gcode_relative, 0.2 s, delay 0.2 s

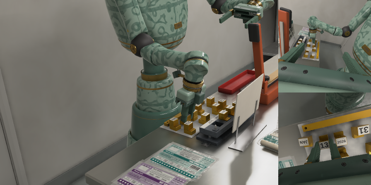R 363 -314 30, -21 1 -98, 9 100 -1, 25. L 370 62 287, -20 -95 -25, -98 19 7, 110. Base. Camera 973 -1316 617, -59 72 -38, 79 60 -8

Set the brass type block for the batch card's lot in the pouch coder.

T1 G91 G1 X1.0 Y-0.3 Z0.3 A0.0 B0.0 C0.0 S0.0
